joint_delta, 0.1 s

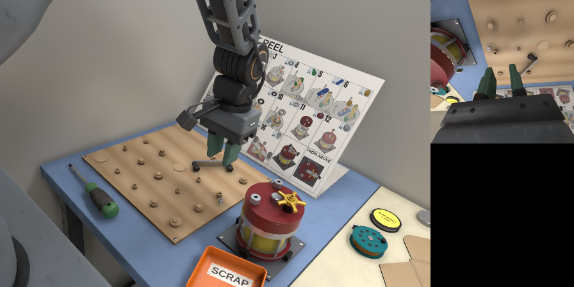R joints -3 40 103 0 37 2, 518 27 99, 0 0 -100, -3 100 0, 28. Torso joints 519. Base. Camera 58 -277 455, 70 49 -52, 64 -75 15

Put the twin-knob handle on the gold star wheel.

R484508492499499426500 B500500500
